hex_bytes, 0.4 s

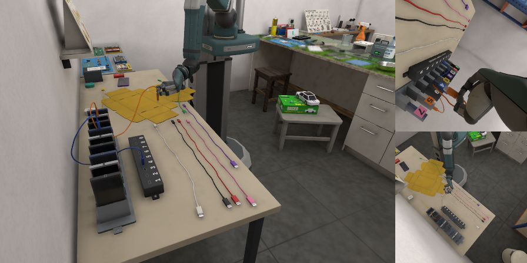R -165 365 912, -89 18 -41, 42 0 -91, 0, tips 17 40 107, 19 53 109, 7 45 63. Base. Camera 556, 0 51 86, 100 0 0

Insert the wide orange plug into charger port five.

7CBAC996178283B7BEFFF8008008008008008008008008008018007FE
